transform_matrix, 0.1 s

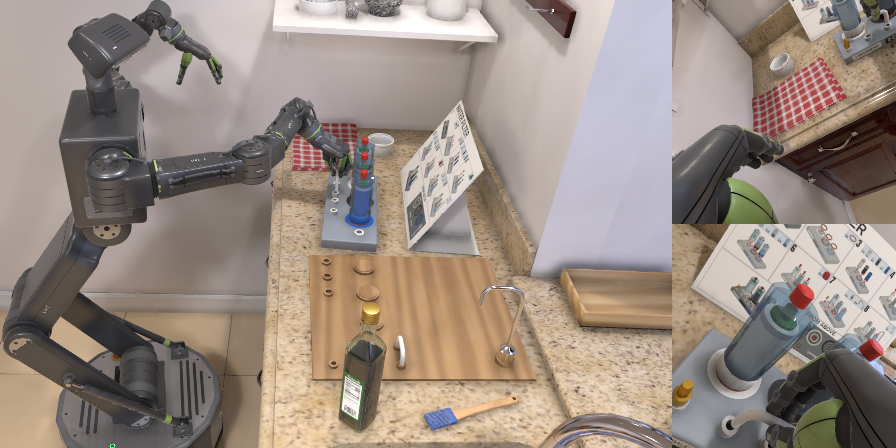R 627 74 97, 11 -2 -99, 94 -33 11, 4, tips 15 37 125, 25 56 125, 6 58 125, -10 43 56, -22 42 51. L 260 404 250, 0 -1 -100, -100 0 0, 96, tips 15 12 123, 21 -106 124, 4 -106 125, -13 -107 122, -28 -104 102. Base. Camera 203 -1473 1022, 22 79 -57, 97 -22 7
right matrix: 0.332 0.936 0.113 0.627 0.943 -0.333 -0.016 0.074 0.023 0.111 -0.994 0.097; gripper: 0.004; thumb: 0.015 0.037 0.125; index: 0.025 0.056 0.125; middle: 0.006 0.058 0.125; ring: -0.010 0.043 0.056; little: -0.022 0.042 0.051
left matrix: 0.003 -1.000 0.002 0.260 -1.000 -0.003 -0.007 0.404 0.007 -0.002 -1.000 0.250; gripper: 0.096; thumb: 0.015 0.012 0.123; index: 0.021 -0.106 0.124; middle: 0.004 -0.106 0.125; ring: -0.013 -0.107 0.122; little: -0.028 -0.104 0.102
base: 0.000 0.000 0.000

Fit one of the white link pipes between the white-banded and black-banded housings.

right matrix: 0.367 0.926 0.088 0.628 0.930 -0.367 -0.024 0.075 0.010 0.091 -0.996 0.093; gripper: 0.000; thumb: 0.019 0.056 0.118; index: 0.021 0.043 0.120; middle: 0.005 0.051 0.122; ring: -0.011 0.042 0.056
